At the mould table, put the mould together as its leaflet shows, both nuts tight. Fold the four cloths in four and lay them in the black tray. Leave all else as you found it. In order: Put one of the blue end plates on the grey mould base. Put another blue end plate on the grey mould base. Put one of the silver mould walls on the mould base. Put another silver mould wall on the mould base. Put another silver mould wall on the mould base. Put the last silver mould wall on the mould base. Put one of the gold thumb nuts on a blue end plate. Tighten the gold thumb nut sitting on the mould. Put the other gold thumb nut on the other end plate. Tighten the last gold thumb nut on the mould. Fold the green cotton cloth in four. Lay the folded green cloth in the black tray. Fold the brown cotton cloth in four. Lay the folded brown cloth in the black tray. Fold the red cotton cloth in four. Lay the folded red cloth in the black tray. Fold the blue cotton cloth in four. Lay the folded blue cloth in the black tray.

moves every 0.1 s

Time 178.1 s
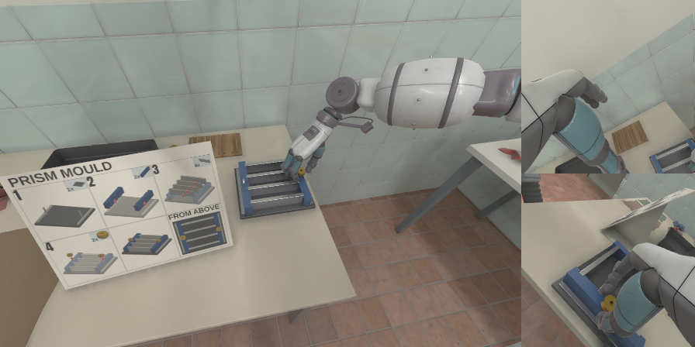C549 R533624360499600501417500445035t521530653i530585655m506586654e636536312 L491496364500600501519501402119t522514652i530370654m506370654e403503309 E489549

R500500501499453499500
R500500502500453499500e460498531
R500500501500452498500
R500499501500453498500e461496526
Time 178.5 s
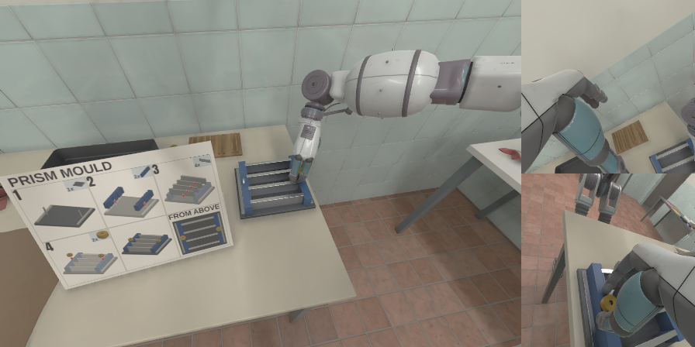C549 R533624361498600501467500406035t521530653i530585655m506586654e622536323 L491496364500600501519501402119t522514652i530370654m506370654e403503309 E489549

R499499501499454498500
R500500502499457498500e468494518
R499500501500461499500
R499500501500466499500e478493511
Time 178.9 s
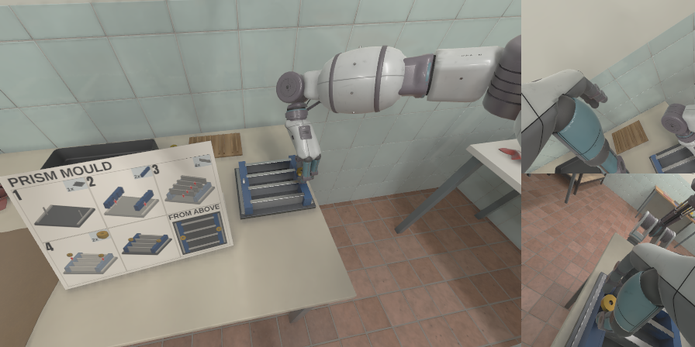C549 R533624361499600500526500403035t521530653i530585655m506586654e611534330 L491496364500600501519501402119t522514652i530370654m506370654e404503309 E489549

R499500500500471499500
R499499501500477499500
R499500500501483499500
R500500500501490499500
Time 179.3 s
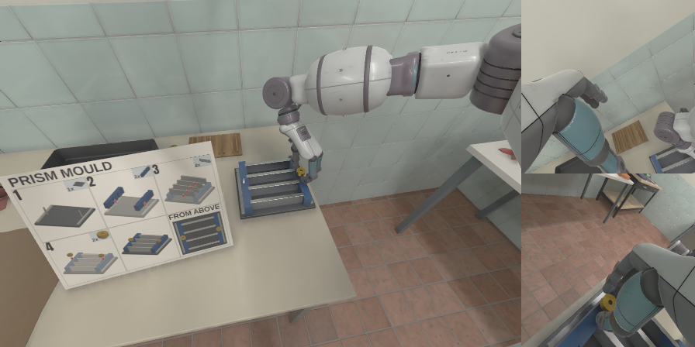C549 R533624361499600500556500417035t521530653i530585655m506586654e606533332 L491496364500600501519501402119t522514652i530370654m506370654e403503309 E489549

hold
hold
hold
Rt500501500i500498500m500499500
Rt500504500i500494500m500495500
